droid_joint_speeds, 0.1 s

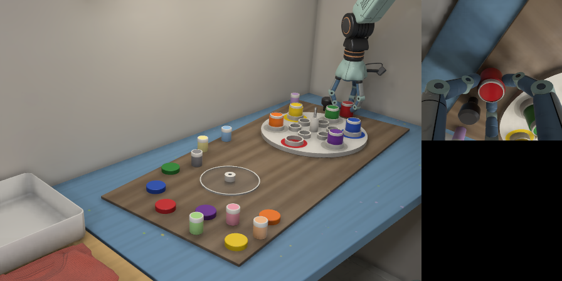R joints 32 39 89 8 43 -132, 451 -294 42, 1 0 -100, -10 100 0, 36, tips 0 -27 145, 22 13 145, -22 12 145. Torso joints 230. Base. Camera -218 1215 628, 57 -71 -41, -77 -63 1

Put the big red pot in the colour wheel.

[0.00, -0.02, 0.00, 0.00, 0.02, 0.00, 0.86, 0.000, 0.009, -0.005, 0.000, 0.000, 0.000, 0.000, 0.000, 0.000, 0.000, 0.000, 0.000, 0.00]
